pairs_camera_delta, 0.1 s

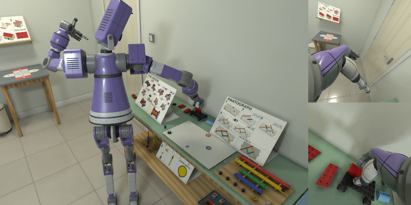R 362 53 1832, 1 88 47, 82 -28 50, 45, tips 15 17 124, 24 77 126, 7 77 125, -10 41 66. L -570 -522 1775, 60 33 73, 66 31 -68, 96, tips 15 12 123, 21 -106 124, 4 -106 125, -13 -107 122. Base. Camera 981, -1 -87 -48

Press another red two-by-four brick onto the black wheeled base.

R: position x=-5 y=-23 z=-7 rotation rx=+1.0 ry=-1.3 rz=-0.3 grip=+25 thumb thumb_x=+0 thumb_y=-14 thumb_z=+0 index index_x=+0 index_y=+14 index_z=+0 middle middle_x=+0 middle_y=+14 middle_z=+0 ring ring_x=+0 ring_y=+0 ring_z=+0 | L: position x=+0 y=+0 z=+0 | base forward=+0 left=+0 turn_left=+0.0
